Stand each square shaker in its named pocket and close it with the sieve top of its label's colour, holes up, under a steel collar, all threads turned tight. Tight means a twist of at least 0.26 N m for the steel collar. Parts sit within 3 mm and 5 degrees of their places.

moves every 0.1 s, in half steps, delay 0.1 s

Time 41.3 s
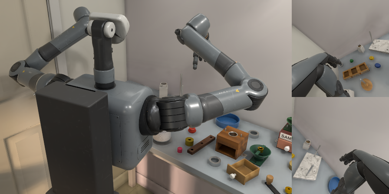C527 R564621575500600500546500589096t517487622i529606624m506607625r482607621e591616481 L451621609501600500454501411096t517513622i529394623m506393625r482393621e373626554

hold
R500496500 L500496500
R500488500e500490500 L500488500e500490500
R500478500e500478500 L500478500e500478500
R498468499e501466498 L501468498e498468499
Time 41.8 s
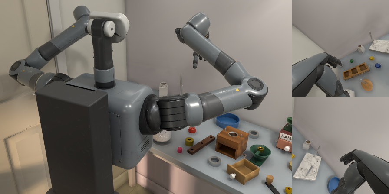C527 R564619575500600500546500589096t517487622i529606624m506607625r482607621e591615481 L451619609501600500454501411096t517513622i529394623m506393625r482393621e373625555

R499460497e500462500 L499460497e500460500
R501450498e499456502 L500450500e502454501
R500448500e498454503 L500448500e502452501
R499450502e499454502 L500452500e502454501
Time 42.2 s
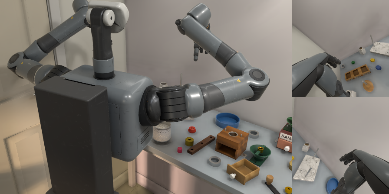C527 R564610575500600500546500589096t517487622i529606624m506607625r482607621e591607481 L451609609501600500454501411096t517513622i529394623m506393625r482393621e373617555

R500458500e500458500 L500458500e500458500
R500458500e501458498 L500458500e500458500
R500458500e501458498 L500456500e500458500
R500456500e500456500 L500456500e500456500
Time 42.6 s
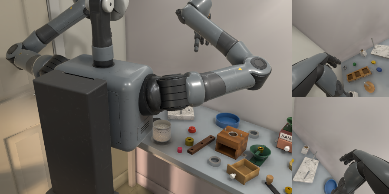C527 R564600575500600500546500589096t517487622i529606624m506607625r482607621e591597481 L451600609501600500454501411096t517513622i529394623m506393625r482393621e373607555

R501460498e501458498 L500460500e498458499
R500458500e501458498 L500460500e498458499
R500460500e500460500 L500460500e500462500
R500460500e500460500 L500458500e500460500
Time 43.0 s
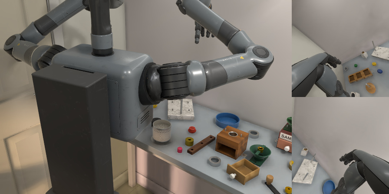C527 R564591575500600500546500589096t517487622i529606624m506607625r482607621e591588481 L451591609501600500454501411096t517513622i529394623m506393625r482393621e373597555

R498460499e500460500 L500458500e500458500
R498458499e500460500 L499458497e500460500
R500462500e500462500 L499462497e500464500
R500464500e500464500 L500464500e500464500
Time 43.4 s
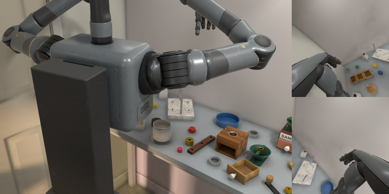C527 R564582575500600500546500589096t517487622i529606624m506607625r482607621e591579481 L451582609501600500454501411096t517513622i529394623m506393625r482393621e373589555

R501464498e500464500 L500464500e500464500
R500460500e500462500 L500460500e500460500
R500466500e500464500 L500466500e500464500
R500466500e501466498 L500466500e500466500
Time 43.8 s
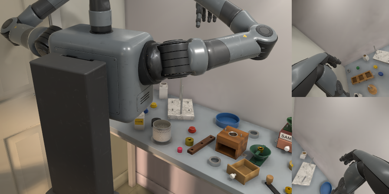C527 R564574575500600500546500589096t517487622i529606624m506607625r482607621e591571481 L451574609501600500454501411096t517513622i529394623m506393625r482393621e373581555

R500468500e501466498 L500468500e500468500
R500472500e502468497 L500474500e498470496
R501484498e502480497 L500484500e496476495
Re501490498 Le500494500
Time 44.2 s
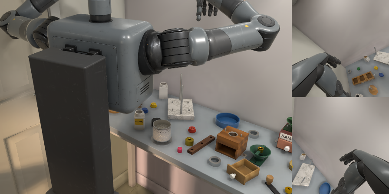C527 R564568575500600500546500589096t517487622i529606623m506607625r482607621e591564481 L451568609501600500454501411096t517513622i529394623m506393625r482393621e373574555

hold
hold
hold
hold
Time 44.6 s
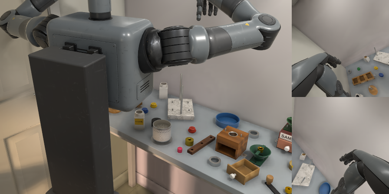C527 R564568575500600500546500589096t517487622i529606623m506607625r482607621e591563481 L451568609501600500454501411096t517513622i529394623m506393625r482393621e373573555

hold
R498498499r500497501
Rr502477499
Rr505443481
Rr505440456
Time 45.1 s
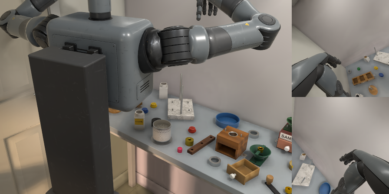C527 R564568575500600500546500589096t517487622i529606623m506607625r483600622e591563481 L451568609501600500454501411096t517513622i529394623m506393625r482393621e373573555

Rr503461451
hold
Rr500498487
Rr500500494
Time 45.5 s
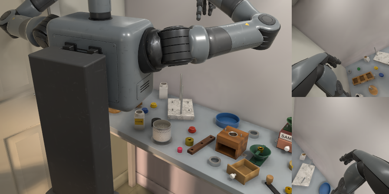C527 R564568575500600500546500589096t517487622i529606623m506607625r487540577e591563481 L451568609501600500454501411096t517513622i529394623m506393625r482393621e373573555

R499500497t500504501i500497501m500496500 L500502496
R499508490500496500500t500509502i499491501m500491500 L505510487496502500500
R498516480500492500500t500511501i499489501m500488500r500500499 L510522476488504500500
R497524470500488500500i499489500m500488500 L517540459479506499500
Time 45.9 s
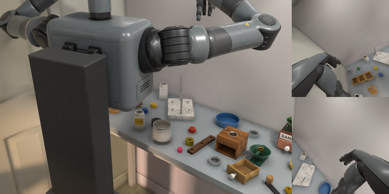C527 R563569574500600500545500589095t517491623i529602625m506603625r487540567e591563480 L451569608501600499453500412096t517513622i529394623m506393625r482393621e373574554

R497532461500484500500t500505500i500496500m500495500 L521556445473506498500
R497540454500478500500m500499500 L524570435469508498500
R494544448499470502500t500511501i500495500m500495500r500500498 L523580430467508497500
R492546447497466501500t500502500i500501500m500499500r500500499 L521586429466508498500
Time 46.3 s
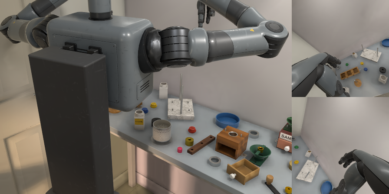C527 R563576567500600501534499594077t517500623i528593625m506593625r487540567e594567470 L456580597501598481449484416096t517513622i529394623m506393625r482393621e373579554

R492546447498464499500t500509501i500496501m500495500r500500499 L519588430464508497500
R494546448500460500500t500497500i500501500m500501500r500500501 L519590430465506496500
R494546448499458502500 L516590430466504494500
R494546448499458502500t500496499 L516588430466502491500
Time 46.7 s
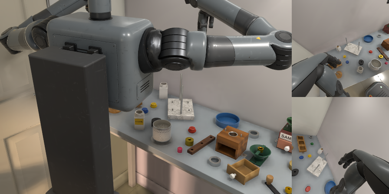C527 R561586555501600500507500600067t517507624i527590625m506589625r487540566e596569453 L460599581502590457444465425096t517513622i529394623m506393625r482393621e372590549

R492546447499456502500 L515586428464502490500
R492546447500454500500 L515586423464500490500
R493546449500452500500e485484442 L515584423463496487500
R494546448499452502500e486494450 L516580421463492485500
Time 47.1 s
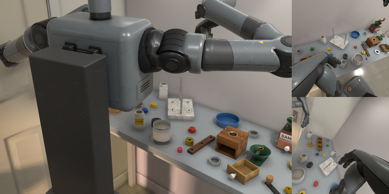C527 R560596544500600501475499597072t517503623i528591625m506591625r487540567e594568436 L464618564506575434440451437096t517513622i529394623m506393625r482393621e370601540

R494546448499450502500e488510458 L518578420463488485500
R494546448498450499500e492524470 L518576415463486485500
R495548446498452499500e490536478 L520574412461482484500
R494546448500452500500e491536476 L521568410461478484500
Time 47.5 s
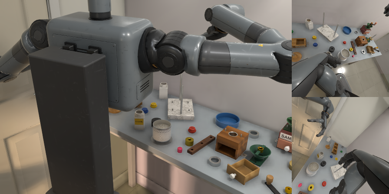C527 R558606533500600501441500581072t517503623i528591625m506591625r487540567e591569427 L468634546520552417438441448096t517513622i529394623m506393625r482393621e367611524

R494544448499452502500 L523566407459474483500
R496544449498454499500 L522564404456470483500
R494546448498456499500 L523564402455464485500
R494546448500460500500 L526560401457460486500
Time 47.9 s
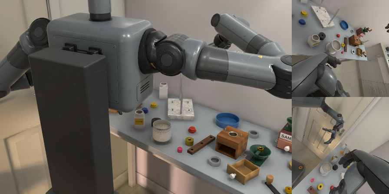C527 R557616521500600501417500556072t517503623i528591625m506591625r487540567e589577422 L474648526541521411439434457096t517513622i529394623m506393625r482393621e366616501

R495546446500460500500 L528558398457458491500
R495546446498462499500 L529554396456456492500
R494544448498468499500e487508483 L530552395454454496500
R495542453500472500500e487500478 L531548393453452497500
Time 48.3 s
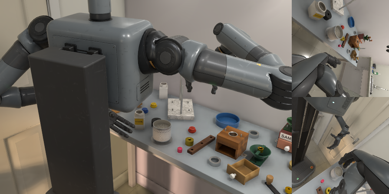C527 R556626510500600501404500529072t517503623i528591625m506591625r487540567e586582418 L481660505567488427445425462096t517513622i529394623m506393625r482393621e369614475

R495538457500478500500e487500478 L532542396453456500500
R495532465499484502500 L531536405457462502500e517470447
R497524473497488501500 L526528418465468505500e495482488
R496516484498492499500 L516520442475478504500e489492503
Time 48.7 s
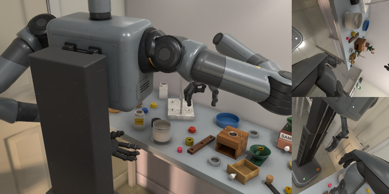C527 R555634500500600501401500513072t517503623i528591625m506591625r487540567e583582413 L488668484585467460455415474096t517513622i529394623m506393625r482393621e376607456

R496510491500494500500 L509512466483488501500e492498505
R498504496 L504504486492494502500e496500507
L500502496
hold
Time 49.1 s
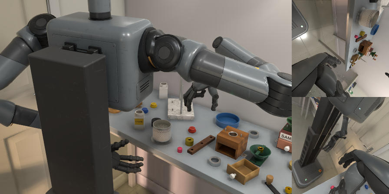C527 R554637498500600500400500508072t517503623i528591625m506591625r487540567e582583412 L491671476590464475459411481096t517513622i529394623m506393625r482393621e375606457

hold
R500500500 B500500501
B500500507
B499500516
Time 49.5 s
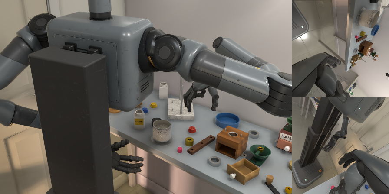C527 R555637498499600500400499508072t517503623i528591625m506591625r487540567e582583412 L491671475590465475460411481096t517513622i529394623m506393625r482393621e375606457

B498500528
R499500502 B498500538
B498500547
B497500555
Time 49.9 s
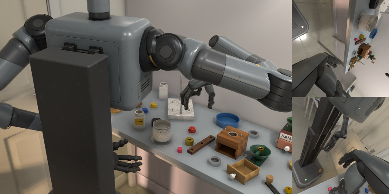C527 R551637503499600500400499501072t517503623i528591625m506591625r487540567e585583420 L490671477592465482461411478096t517513622i529394623m506393625r482393621e375606450

B496500562
B496500568
B496500573
B496500578
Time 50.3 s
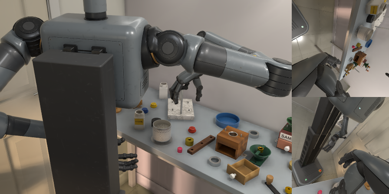C527 R542637517499600500401499483072t517503623i528591625m506591625r487540567e590583441 L486671480593465498466411471096t517513622i529394623m506393625r482393621e378606433

R499500502 B495500580
B495500582
B495500582
B496500581
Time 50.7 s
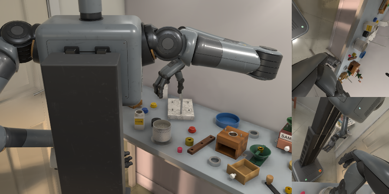C527 R525637532500600500408499460072t517503623i528591625m506591625r487540567e590583469 L480671482591465520473411464096t517513622i529394623m506393625r482393621e386606412

B496500577
B496500574
B496500569
B496500562
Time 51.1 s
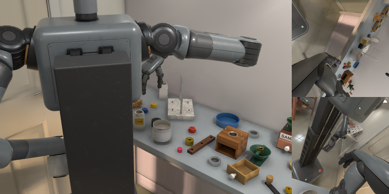C527 R506637542500600500420500440072t517503623i528591625m506591625r487540567e584583496 L473671484584465541482411459096t517513622i529394623m506393625r482393621e398606393

B497500554
B497500546
B498500537
B498500526
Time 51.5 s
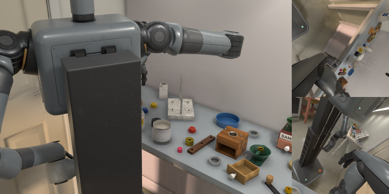C527 R491637547500600500431500427072t517503623i528591625m506591625r487540567e576583515 L469671483576465554489411456096t517513622i529394623m506393625r482393621e410606382

R503500499 B499500516
hold
B505500501
B515500499
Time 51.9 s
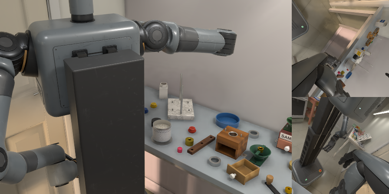C527 R486637548500600500435500424072t517503623i528591625m506591625r487540567e573583520 L467671483573465559492411456096t517513622i529394623m506393625r482393621e414606378

B527500499
B537500498
B546500498
B553500499
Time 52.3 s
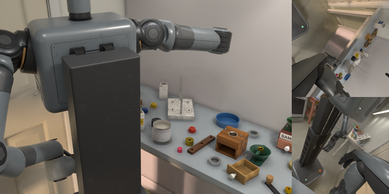C527 R482637556499600500435500424072t517503623i528591625m506591625r487540567e568583529 L463671492573464559492411456096t517513622i529394623m506393625r482393621e410606387

B559500499
B564500499
B567500500
B568500500
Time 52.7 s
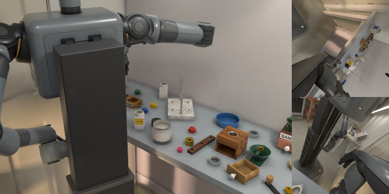C527 R471637579499600500435500424072t517503623i528591625m506591625r487540567e557583551 L452671514573465559492411456096t517513622i529394623m506393625r482393621e399606410

B566500500
B563500500
B558500500
B552500500
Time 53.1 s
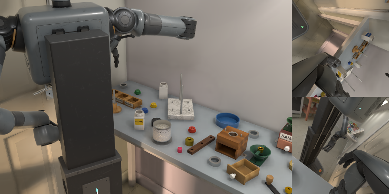C527 R458637606500600499435499424072t517503623i528591625m506591625r487540567e544583577 L439671541573465559492411456096t517513622i529394623m506393625r482393621e386606435

B544500500
B535500500
B524500500
B513500500
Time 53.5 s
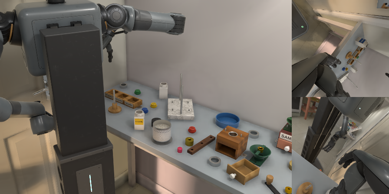C527 R449637623500600499435499424072t517503623i528591625m506591625r487540567e535583595 L430671558573465559492411456096t517513622i529394623m506393625r482393621e377606453

L504498493 B504500498
B500500492
B500500481
B501500468
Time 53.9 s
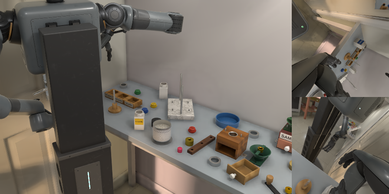C527 R449637625500600500435499424072t517503623i528591625m506591625r487540567e535583597 L429671561574465558491411456096t517513622i529394623m506393625r482393621e375606456

R500502504 B502500457
B502500448
B502500440
R502498497 B502500432
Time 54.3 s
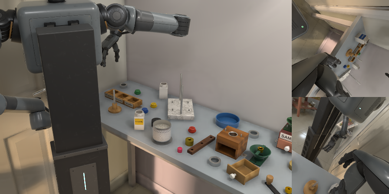C527 R460637623500600500426500433072t517503623i528591625m506591625r487540567e541583584 L432671561580465549486411457096t517513622i529394623m506393625r482393621e366605463

R502498497501502498500 B502500426
L500500500500502500500 B502500423
R500500500500500500500 B503500421
B503500420
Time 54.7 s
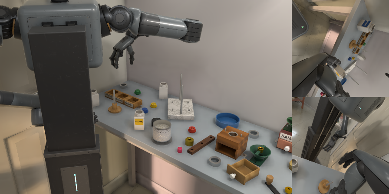C527 R478637613500600500413500451072t517503623i528591625m506591625r487540567e550582558 L439671559588465530477411461096t517513622i529394623m506393625r482393621e353606478

B503500420
L501500498 B502500423
B502500427
B502500434
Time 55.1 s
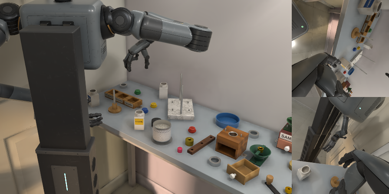C527 R496637600500600500404500472072t517503623i528591625m506591625r487540567e553582529 L445671557593465508469411468096t517513622i529394623m506393625r482393621e342606498

B502500441
B502500451
R498500503 B502500460
B501500471
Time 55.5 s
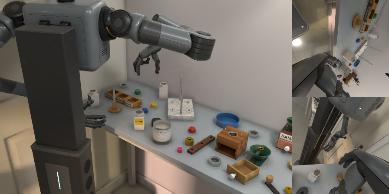C527 R507637587500600500401500490072t517503623i528591625m506591625r487540567e550582507 L449671553593465491464411474096t517513622i529394623m506393625r482393621e338606514

B501500481
L498500499500498500500
hold
R499500502 L499500502
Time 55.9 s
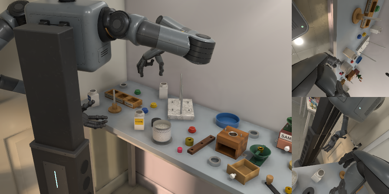C527 R510637582500600500400500496072t517503623i528591625m506591625r487540567e548582500 L450671552592465486462411476096t517513622i529394623m506393625r482393621e337606520

hold
hold
hold
R491520495
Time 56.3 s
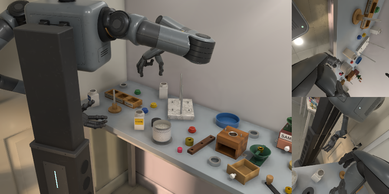C527 R510637583500600500400500496072t517503623i528591625m506591625r487540567e548582501 L450671553593465487462411476096t517513622i529394623m506393625r482393621e337606520

R483542490500502500500
R472566484500506500500
R466584480500508500500
R462596478500508500500
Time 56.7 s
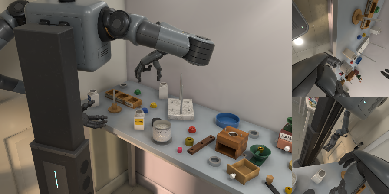C527 R508643581500600500400500497072t517503623i528591625m506591625r487540567e548584499 L450671553593465487462411476096t517513622i529394623m506393625r482393621e337606520

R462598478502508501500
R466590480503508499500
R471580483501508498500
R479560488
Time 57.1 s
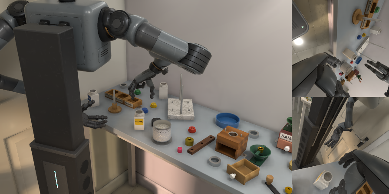C527 R499666576500600500400500504072t517503623i528591625m506591625r487540567e544591497 L450671553593465487462411476096t517513622i529394623m506393625r482393621e337606520

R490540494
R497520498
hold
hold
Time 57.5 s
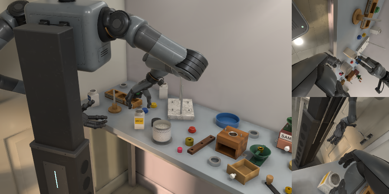C527 R496676574500600500400500506072t517503623i528591625m506591625r487540567e542596497 L450671552593465487462411476096t517513622i529394623m506393625r482393621e337606520

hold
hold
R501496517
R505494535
